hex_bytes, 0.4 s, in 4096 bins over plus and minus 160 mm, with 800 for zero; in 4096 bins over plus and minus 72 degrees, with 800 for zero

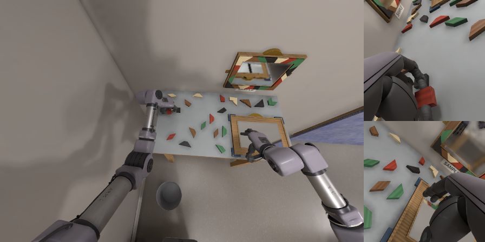R 320 620 155, 0 100 0, 7 0 100, 96, tips 15 -12 123, 26 105 124, 5 106 125, -16 106 122, -40 102 103. L -81 719 395, 0 100 -1, -93 -1 -36, 12, tips 15 -26 108, 22 -63 110, 5 -43 66, -12 -41 59, -27 -39 53. Base. Head 4 65. Camera 759, 0 91 42, 100 0 0

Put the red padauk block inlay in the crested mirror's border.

8008008008008008000008008008008008008008008008008008008008008008007F67BC8088057FB776FFF8008008008008008008007F37ED8008008007FD7F47EB800800800800800
